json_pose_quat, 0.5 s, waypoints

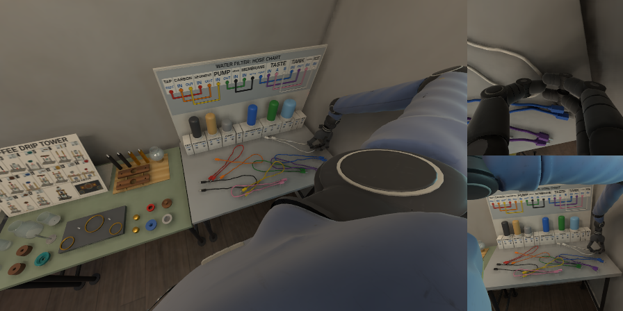R 409 -963 22, -1 1 -100, -65 -76 0, 0, tips 0 -10 160, 15 5 160, -15 6 161. Base. Head -34 52. Camera 117 -56 907, 51 -34 -79, -57 -82 0
{"arm": {"position": [0.409, -0.963, 0.022], "rotation": [0.003, -0.938, 0.345, 0.005], "gripper": 0.000, "thumb": [0.000, -0.010, 0.160], "index": [0.015, 0.005, 0.160], "middle": [-0.015, 0.006, 0.161]}, "base": [0.000, 0.000, 0.000], "head": [-0.601, 0.901]}

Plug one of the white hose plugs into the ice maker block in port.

{"arm": {"position": [0.412, -0.965, 0.016], "rotation": [-0.002, -0.940, 0.342, -0.002], "thumb": [0.000, 0.005, 0.149], "index": [0.015, -0.007, 0.153], "middle": [-0.015, -0.007, 0.153]}, "base": [0.000, 0.000, 0.001]}
